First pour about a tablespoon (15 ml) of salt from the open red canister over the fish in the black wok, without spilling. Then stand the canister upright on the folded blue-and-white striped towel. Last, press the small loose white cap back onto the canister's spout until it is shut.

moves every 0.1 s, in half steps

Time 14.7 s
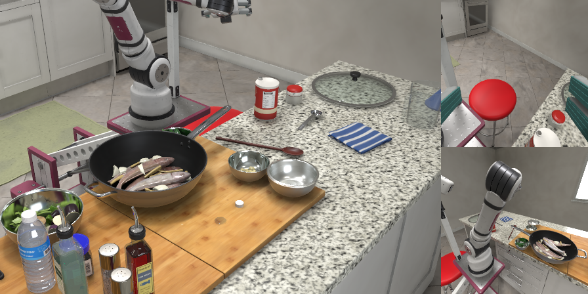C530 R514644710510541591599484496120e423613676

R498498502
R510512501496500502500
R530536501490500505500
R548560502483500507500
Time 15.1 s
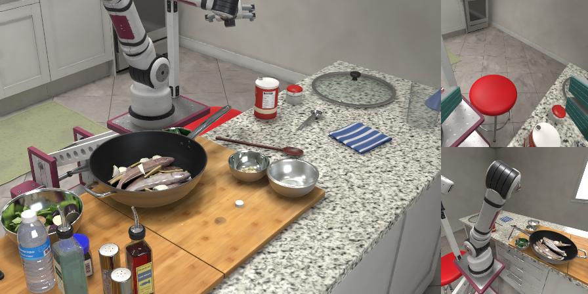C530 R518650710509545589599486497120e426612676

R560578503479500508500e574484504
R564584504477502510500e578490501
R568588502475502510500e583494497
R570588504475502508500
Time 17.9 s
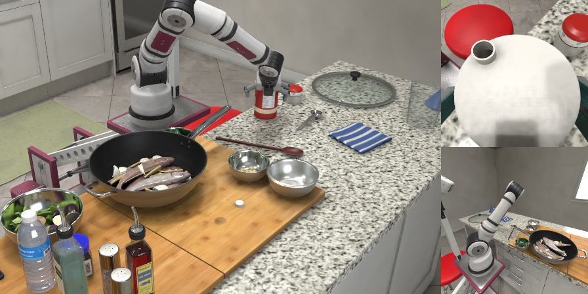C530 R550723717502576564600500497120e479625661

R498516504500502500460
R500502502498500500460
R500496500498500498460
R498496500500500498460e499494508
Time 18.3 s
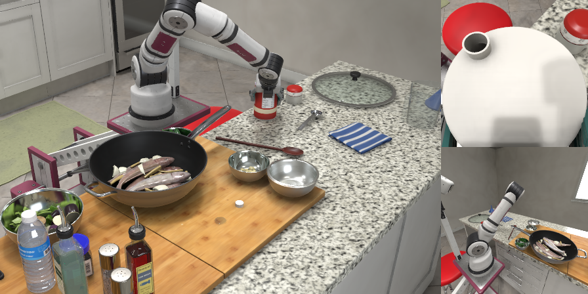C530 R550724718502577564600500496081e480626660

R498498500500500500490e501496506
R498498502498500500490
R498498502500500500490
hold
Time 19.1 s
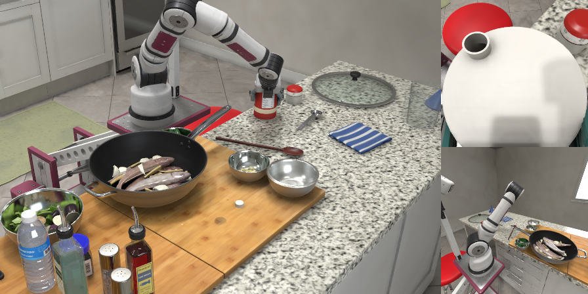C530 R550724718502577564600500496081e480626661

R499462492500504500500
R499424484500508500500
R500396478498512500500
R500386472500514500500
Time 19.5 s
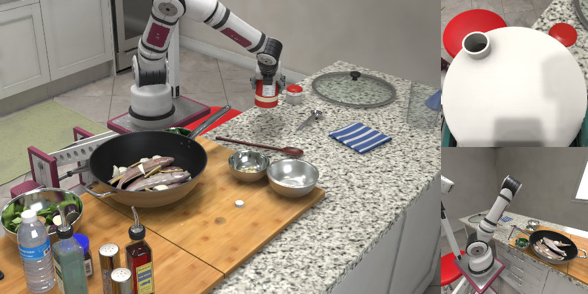C530 R551708713507577563599500489081e472619666

R499380462502518500500
R499386448502526500500e437456555
R495402425502536500500e436458561
R490422407502546500500
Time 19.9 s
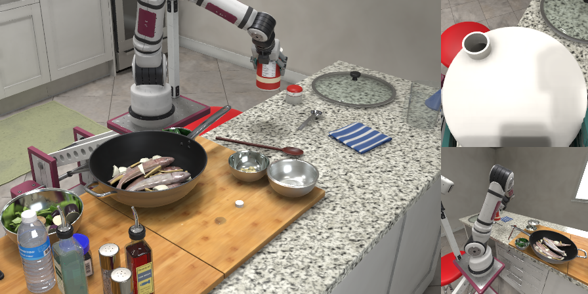C530 R550688702519577561596500471082e458609679

R485448392502552500500
R480470388500556500500
R470484385500558500500e467480551
R464490386500556500500e479482554
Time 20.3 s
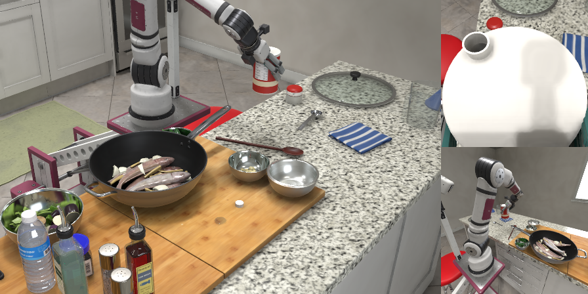C530 R546681679542576549576500435082e448604689

R456492386500556500500
R449492389498556500500
R439490392498558502500
R435490396500558502500
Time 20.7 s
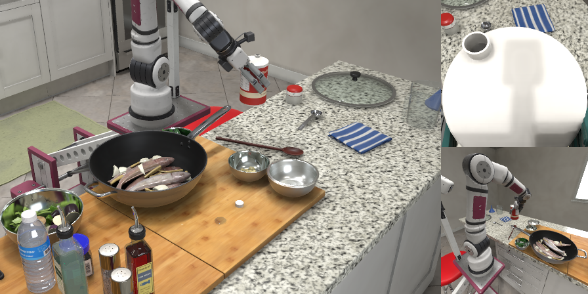C530 R533679651560577524537500407082e446601701

R430492402500556500500
R422492403498556500500
R416492408496556504500
R411494414493556507500
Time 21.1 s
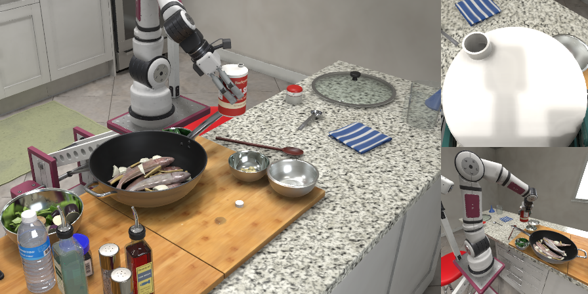C530 R518678633564577500501499400082e450600710

R408498422491556511500e531498541
R404500429488554517500e527500536
R407502440486548525500
R409504444485546531500
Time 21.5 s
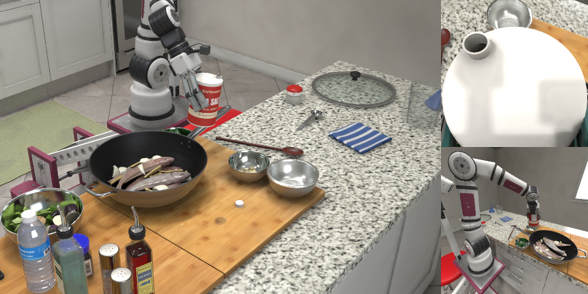C530 R495679616545583468459487410082e456599718

R412506454489544535500
R413506460491542539500
R411506464492540541500e534504497
R412508468497540540500e531506485
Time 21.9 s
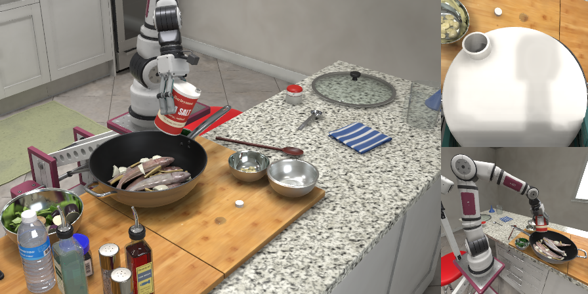C530 R476681607508589455440468427081e463600719

R416506475499538538500e544510480
R422504479501534536500e568516478
R419504483503534536500e595526468
R413508486507538537500
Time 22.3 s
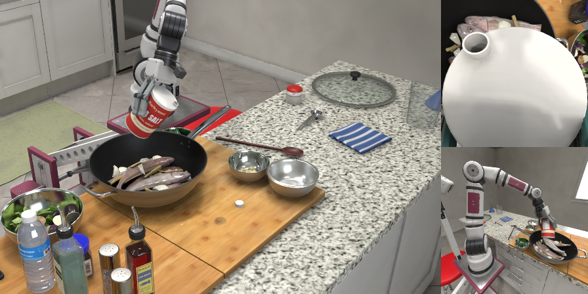C530 R458683603473587459432452444081e476604714

R411508488510538541500
R416504491514534543500
R428500496518530546500
R442498499522524548500
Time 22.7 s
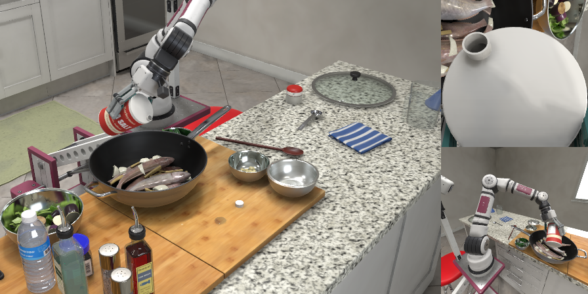C530 R441684602439576480437437454081e499617699

R460496498526516550500
R476492500528510551500
R492490499528506551500
R502490498528502549500e554580461
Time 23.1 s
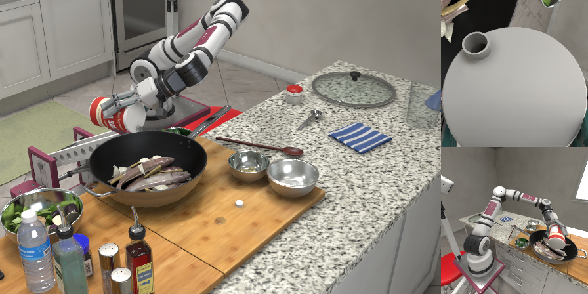C530 R437683601414551498459428444081e515635686

R506490497524500542500e544570474
R504490496519500534500
R504492498514500523500
hold
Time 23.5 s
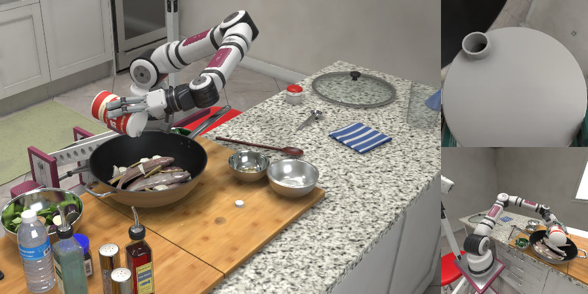C530 R439682600405531504474429434081e522648680

hold
hold
hold
hold
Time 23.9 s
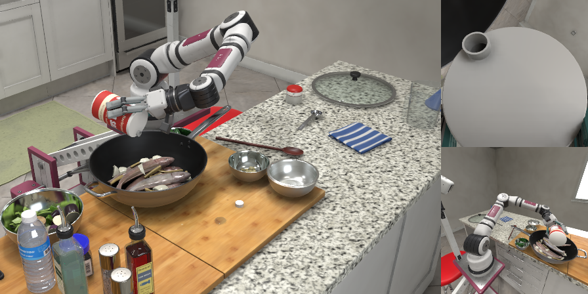C530 R439682600405531504475429434081e523648680

hold
R498498504
hold
hold
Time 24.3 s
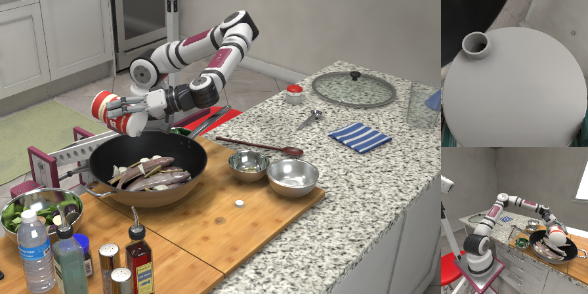C530 R438682600405531504475429434081e523648681

hold
R504490496509500515500
R511484493517500532500
R517482489524500542500
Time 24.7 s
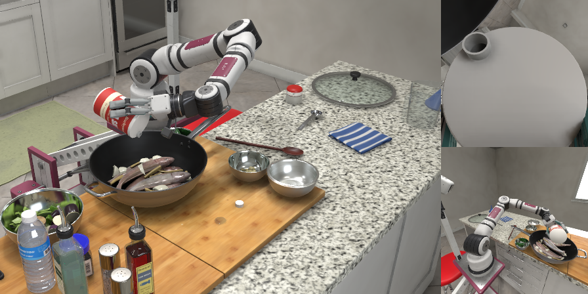C530 R440680599401516506485432428081e525654679

R519478490528500547500
R519478488528500547500
R513476493524500542500
R481456510514500525500
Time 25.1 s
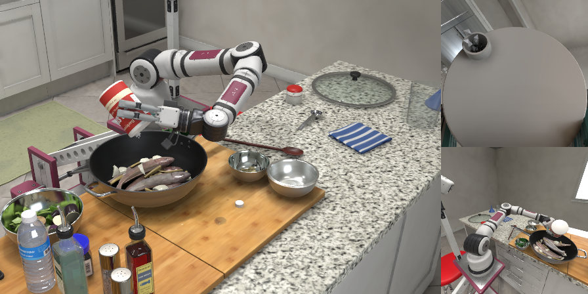C530 R444676597401486506503444417081e531671676

R462450523505498508500
R517516491
R576576456500500500500e502550474
R519520488
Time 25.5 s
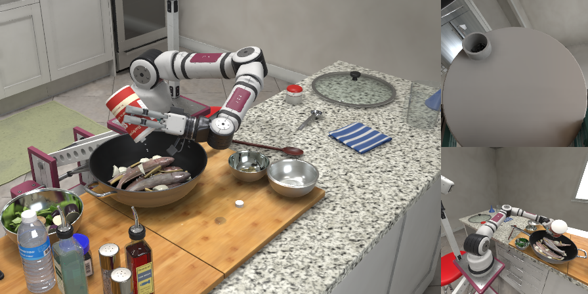C530 R450680594402481505506447415081e532675675

R435434536
R477478516
R561562467
R521518488
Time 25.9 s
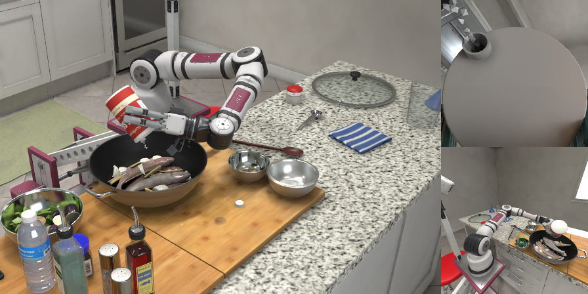C530 R448679595402482505506447416081e532675675

R437434537
R477478514
R561564465
R519518490e501512494
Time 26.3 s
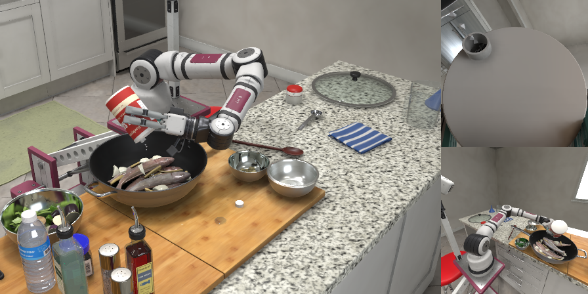C530 R450681594402481505506447415081e532675674

R436434539e494448520
R477476516
R561562465
R519518488
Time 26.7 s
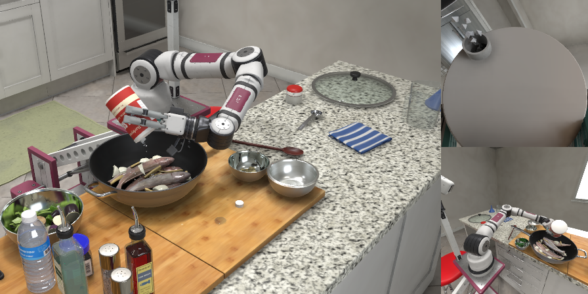C530 R448679595402482505506447416081e532674675

R437434537
R475476516
R561562467
R521518490
